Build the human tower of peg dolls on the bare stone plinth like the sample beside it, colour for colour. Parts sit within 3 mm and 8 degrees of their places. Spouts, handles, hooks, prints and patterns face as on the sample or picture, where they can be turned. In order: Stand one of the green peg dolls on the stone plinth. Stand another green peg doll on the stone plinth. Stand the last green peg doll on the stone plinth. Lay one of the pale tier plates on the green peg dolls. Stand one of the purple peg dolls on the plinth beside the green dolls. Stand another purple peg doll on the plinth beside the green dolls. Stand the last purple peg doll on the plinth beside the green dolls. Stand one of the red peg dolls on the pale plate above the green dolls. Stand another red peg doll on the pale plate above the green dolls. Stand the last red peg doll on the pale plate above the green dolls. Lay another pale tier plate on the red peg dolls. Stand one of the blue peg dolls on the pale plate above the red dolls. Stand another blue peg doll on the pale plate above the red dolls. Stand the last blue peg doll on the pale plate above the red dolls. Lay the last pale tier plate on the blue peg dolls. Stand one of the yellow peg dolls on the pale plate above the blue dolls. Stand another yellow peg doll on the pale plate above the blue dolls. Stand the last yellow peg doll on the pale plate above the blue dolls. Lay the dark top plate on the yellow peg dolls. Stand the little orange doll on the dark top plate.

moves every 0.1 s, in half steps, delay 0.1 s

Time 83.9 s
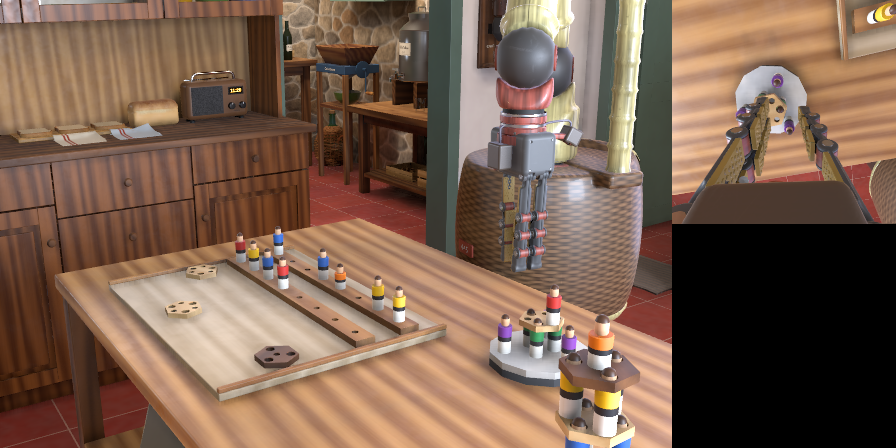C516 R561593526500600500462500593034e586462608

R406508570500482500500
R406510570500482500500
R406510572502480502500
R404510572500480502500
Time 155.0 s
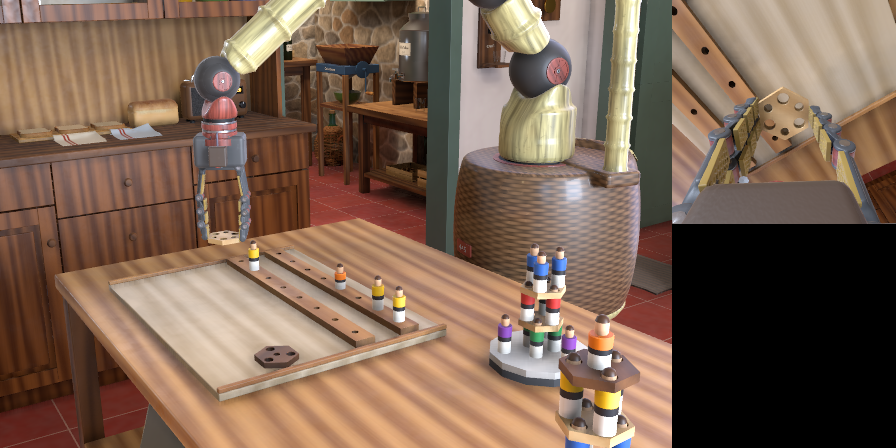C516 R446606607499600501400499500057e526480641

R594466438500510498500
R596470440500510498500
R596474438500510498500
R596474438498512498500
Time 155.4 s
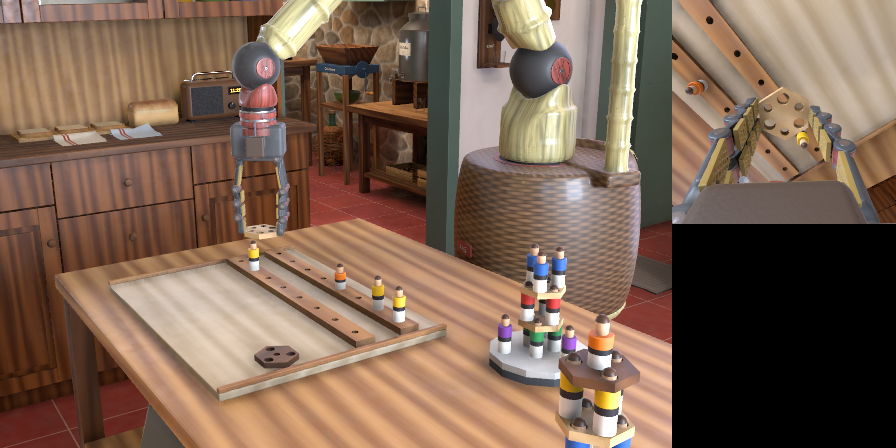C516 R465600593499600501400499507057e538470637

R596476438500512498500
R596474438500510498500
R595474436500510498500
R596474438498512498500
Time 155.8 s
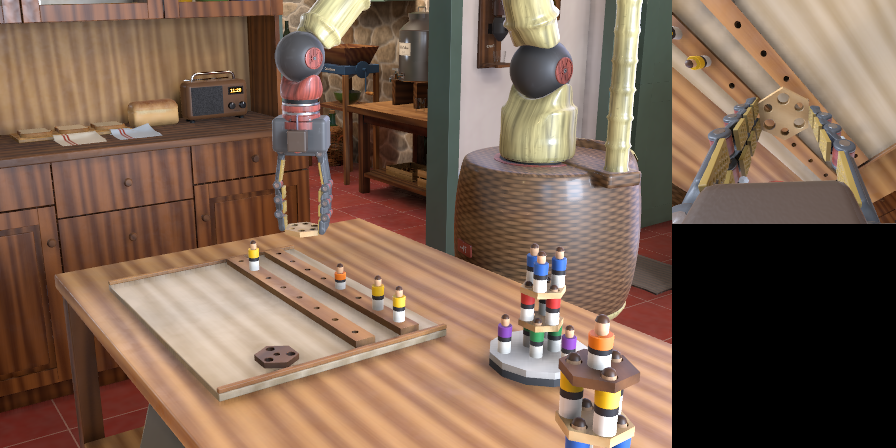C516 R485595580499600501401499515057e550463632

R596474438498512498500
R596474438500512498500
R595474436500512498500
R595474436500512498500
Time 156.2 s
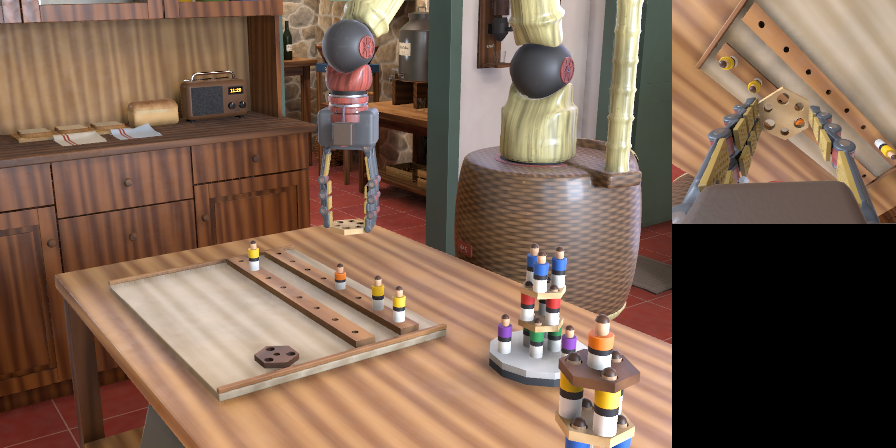C516 R505591567499600501403499524057e561459628

R596474438498512498500
R596474438500512498500
R596474438500512498500
R595474436500510498500
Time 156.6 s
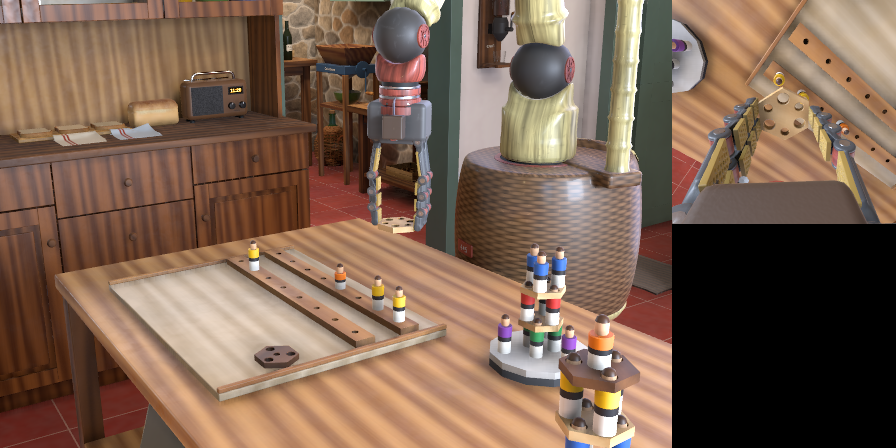C516 R524586553499600501405499532057e571456625

R596474438498510498500
R595474436498510498500
R595474436498510498500
R598478438500510498500
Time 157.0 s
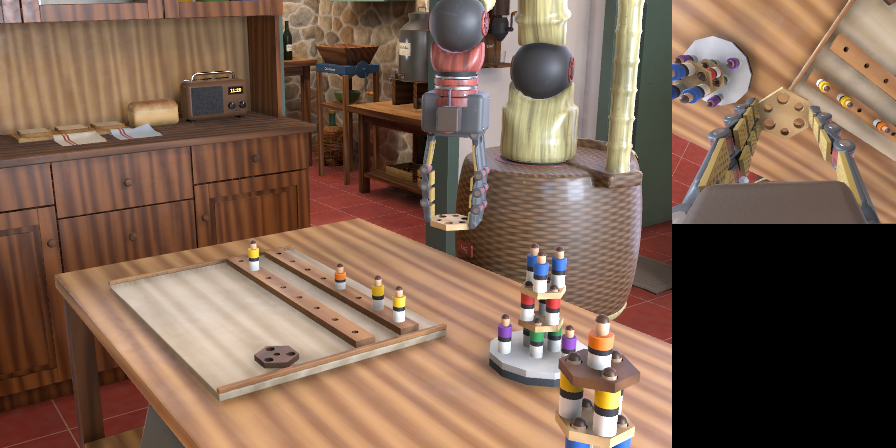C516 R544582540499600501408499539057e580455620

R595480436500510498500
R594484438500508498500
R585492444498506498500
R573502455498506500500
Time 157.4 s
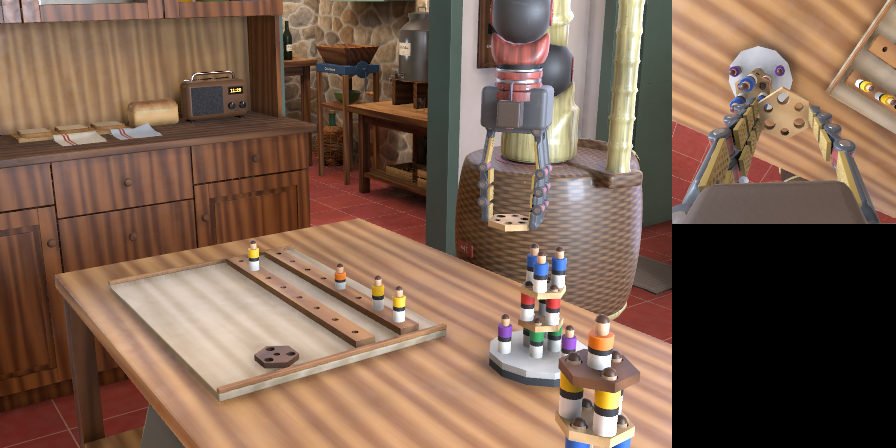C516 R563578526499600501411499545057e588456614

R549510472
R527512484
hold
hold
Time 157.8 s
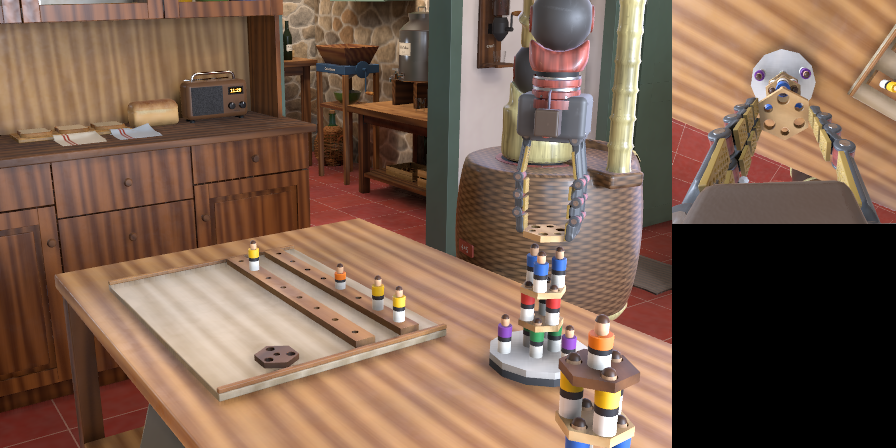C516 R572581520499600501412499547057e592459609

R501496504
hold
hold
hold
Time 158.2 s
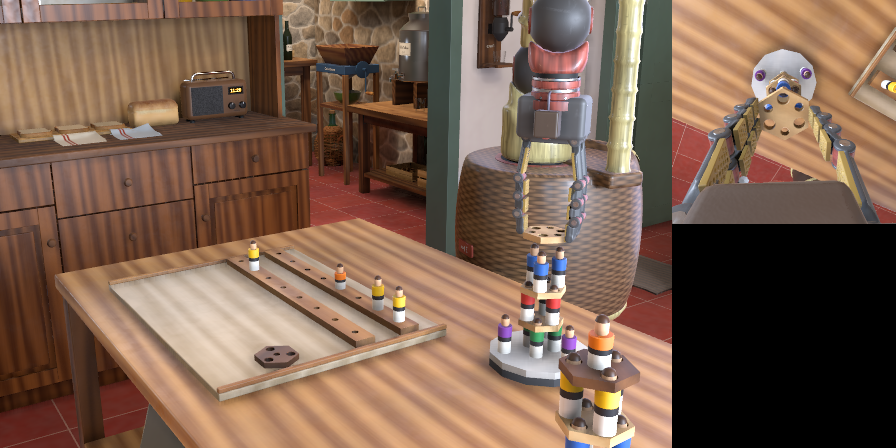C516 R572581520499600500412499547057e592459609

R501504504
R501512504
R501520504
R502520502
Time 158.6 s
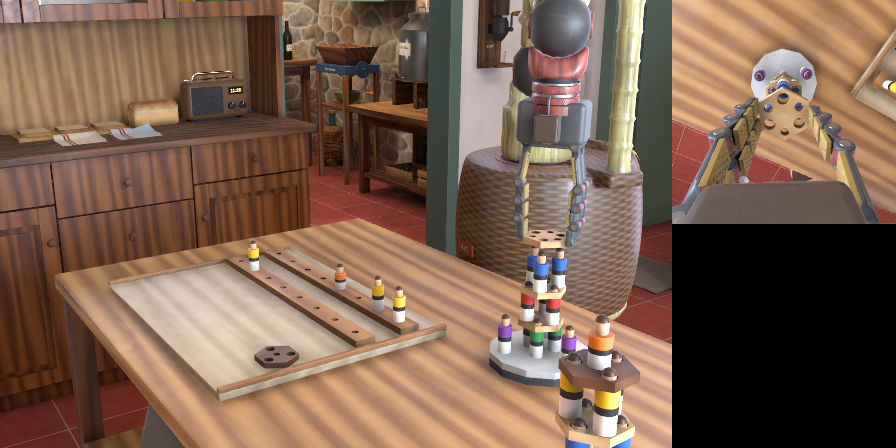C516 R572583520499600500412499547057e592459609

R503518504
R503514504
R501512504
R501510504
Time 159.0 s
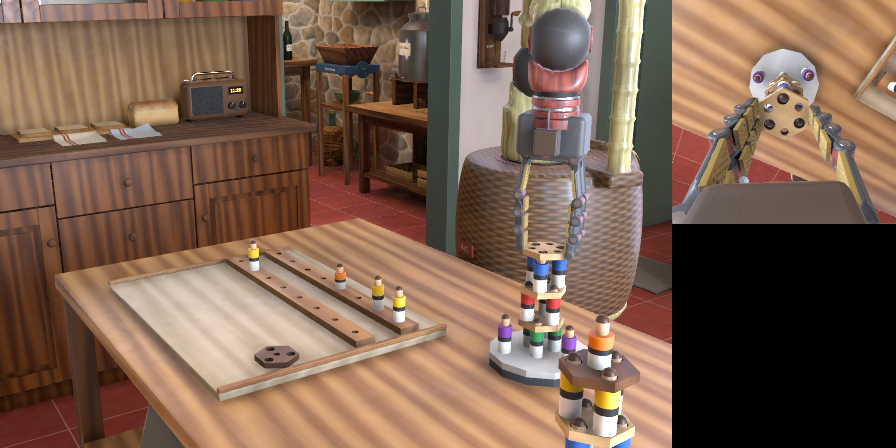C516 R572588520499600501412499547057e592461607

R501506504
hold
hold
R500498502500500500511
hold
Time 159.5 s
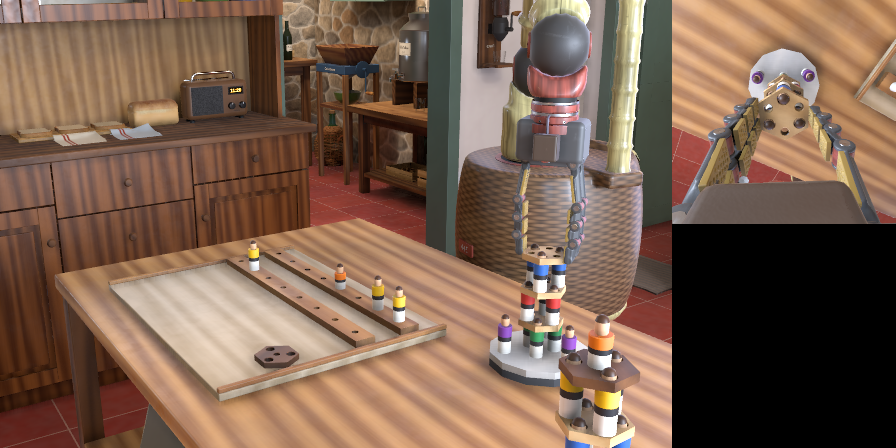C516 R572589521499600500412499547057e591462606

R500488502
R501474504500500500490
R495454507500500500472
R488448513
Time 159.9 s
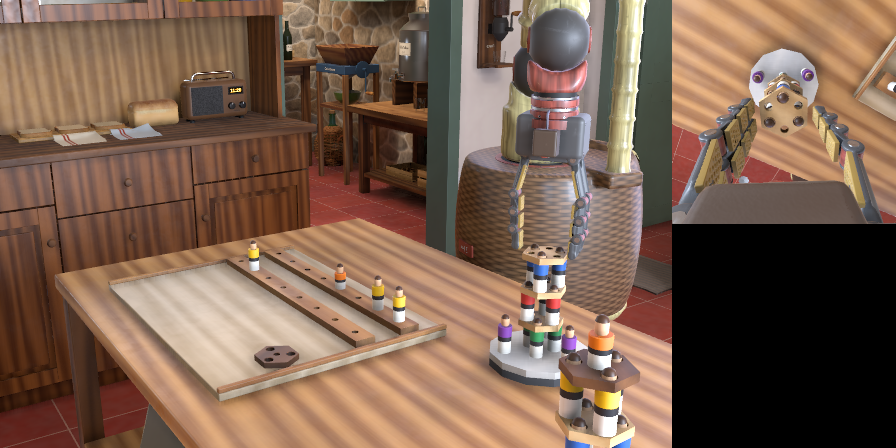C516 R572586521499600501412499547068e591461607

R469458520
R451478530
R431502542500500500500
R418520549
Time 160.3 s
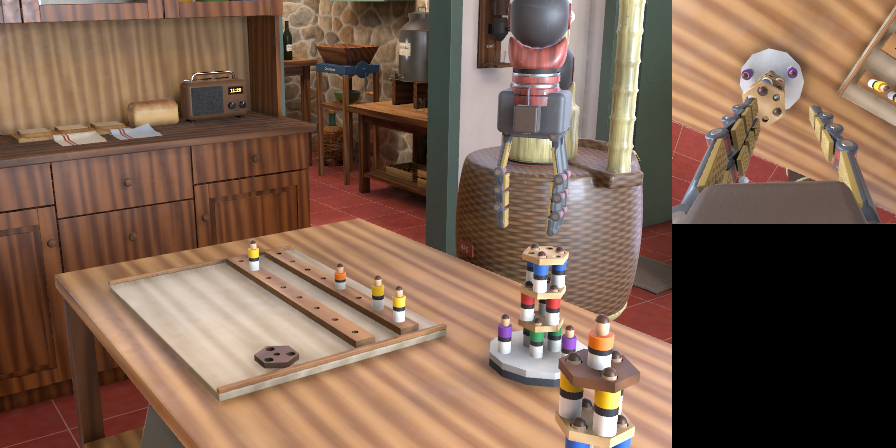C516 R564580525500600501412499547057e589457612

R411534555
R411540555
R411546555
R413550556
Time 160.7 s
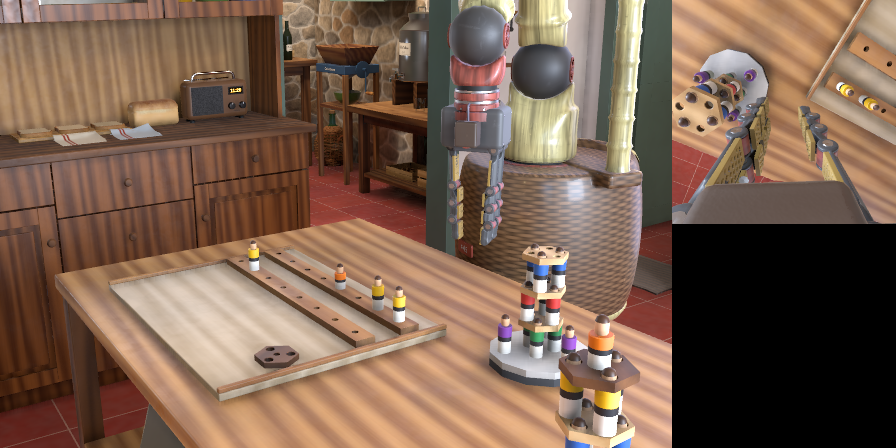C516 R546588535500600501412500547034e581458615

R415554554498498500500
R418554551
R429554545
R444550536
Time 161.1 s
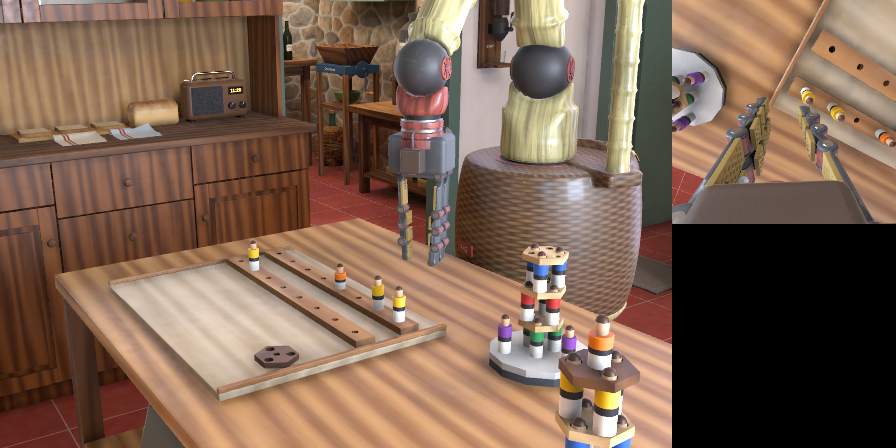C516 R528600546501600500411501546034e571462615

R465538521
R484528513
R497512505
hold
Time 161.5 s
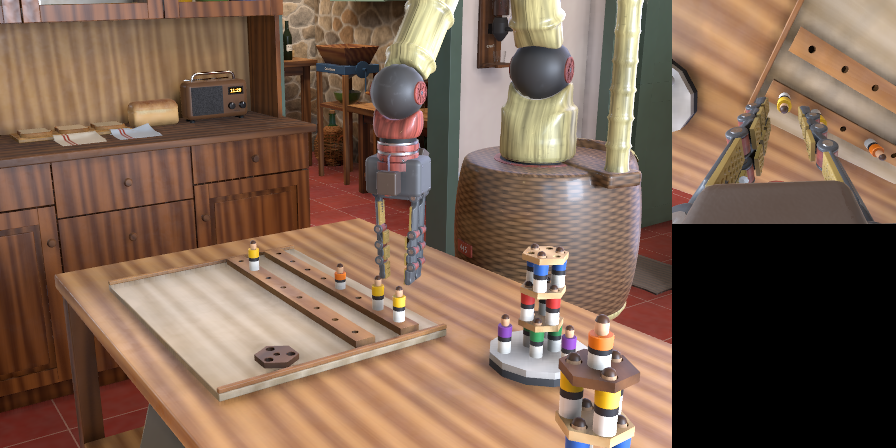C516 R522608549501600500411501546034e565467614

hold
hold
R501504504
R501512504
